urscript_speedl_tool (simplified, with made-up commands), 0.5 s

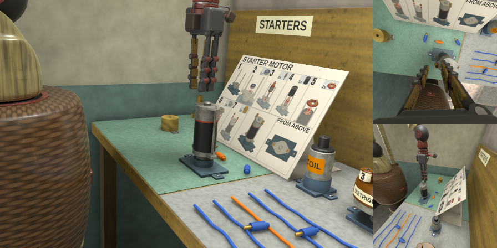R 42 133 871, -1 100 -1, 63 0 -78, 36. Camera 347, 2 27 96, 100 -6 0

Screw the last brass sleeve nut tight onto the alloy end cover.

speedl(in_tool([0.083, -0.160, 0.009, 0.03, 0.05, -1.05]), a=5)
rq_move(193)
